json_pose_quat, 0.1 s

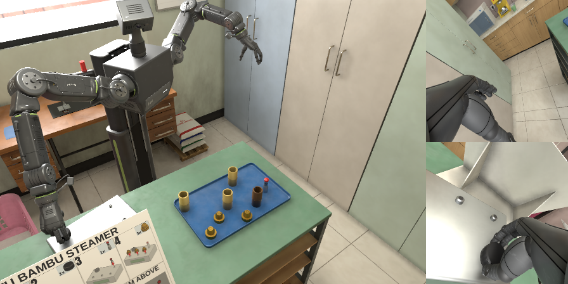R 206 -679 93, 0 0 -100, 78 -63 0, 33, tips 12 15 105, 20 59 106, 4 61 106, -9 35 47, -18 34 43. L 414 389 295, 0 0 -100, -100 0 0, 81, tips 13 10 103, 18 -89 104, 3 -90 105, -11 -90 102, -24 -88 86. Base. Camera 915 -991 929, -36 70 -62, 89 45 -2
{"right": {"position": [0.206, -0.679, 0.093], "rotation": [0.000, -0.903, -0.430, -0.001], "gripper": 0.033, "thumb": [0.012, 0.015, 0.105], "index": [0.020, 0.059, 0.106], "middle": [0.004, 0.061, 0.106], "ring": [-0.009, 0.035, 0.047], "little": [-0.018, 0.034, 0.043]}, "left": {"position": [0.414, 0.389, 0.295], "rotation": [0.001, 0.707, -0.707, -0.001], "gripper": 0.081, "thumb": [0.013, 0.010, 0.103], "index": [0.018, -0.089, 0.104], "middle": [0.003, -0.090, 0.105], "ring": [-0.011, -0.090, 0.102], "little": [-0.024, -0.088, 0.086]}, "base": [0.000, 0.000, 0.000]}

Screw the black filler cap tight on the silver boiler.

{"right": {"position": [0.204, -0.678, 0.092], "rotation": [0.000, -0.889, -0.457, 0.000], "gripper": 0.034, "thumb": [0.012, 0.013, 0.105], "index": [0.020, 0.060, 0.106], "middle": [0.004, 0.062, 0.106], "ring": [-0.008, 0.034, 0.048], "little": [-0.018, 0.034, 0.044]}, "left": {"position": [0.413, 0.389, 0.296]}}
